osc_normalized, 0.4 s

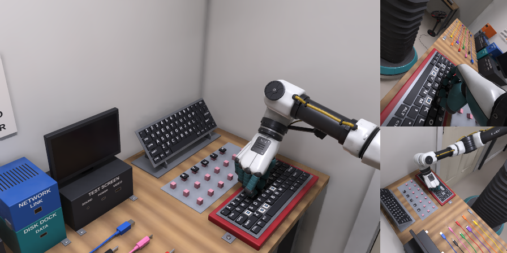R 415 -408 823, 0 1 -100, 10 99 1, 4, tips 18 32 106, 19 59 108, 7 44 67, -10 41 59, -21 41 53. Base. Camera 202 226 1360, 47 -73 -49, -82 -56 5

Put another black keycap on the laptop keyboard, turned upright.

[0.000, 0.000, 0.000, 0.000, 0.000, 0.000, 0.88, -0.001, -0.026, 0.008, -0.005, 0.040, 0.014, 0.000, 0.000, 0.000, 0.000, 0.000, 0.000, 0.000, 0.000, 0.000, 0.000, 0.000, 0.000]
